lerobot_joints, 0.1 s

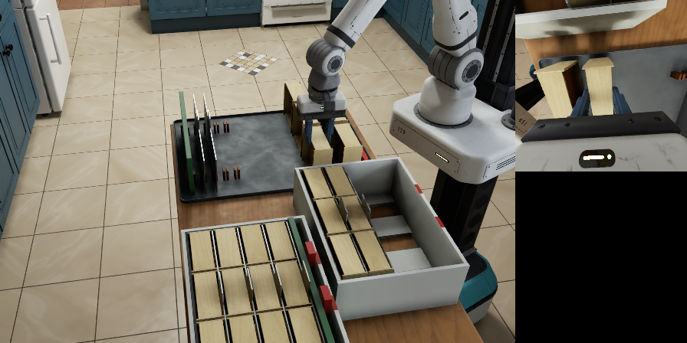R joints 3 18 120 0 41 -70, 497 -22 109, 1 -1 -100, 93 -38 1, 39. Torso joints 504. Base. Camera 1212 848 876, -41 -67 -62, -85 53 0
{"j1.pos": 2.7, "j2.pos": 18.2, "j3.pos": 119.9, "j4.pos": -0.4, "j5.pos": 41.4, "j6.pos": -70.2, "grip.pos": 36, "t1.pos": 503.8, "forward.pos": 0.0, "left.pos": 0.0, "turn_left.pos": 0.0}

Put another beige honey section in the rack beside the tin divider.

{"j1.pos": 2.7, "j2.pos": 17.2, "j3.pos": 119.5, "j4.pos": -0.3, "j5.pos": 42.8, "j6.pos": -70.3, "grip.pos": 30, "t1.pos": 503.9, "forward.pos": 0.0, "left.pos": 0.0, "turn_left.pos": 0.0}
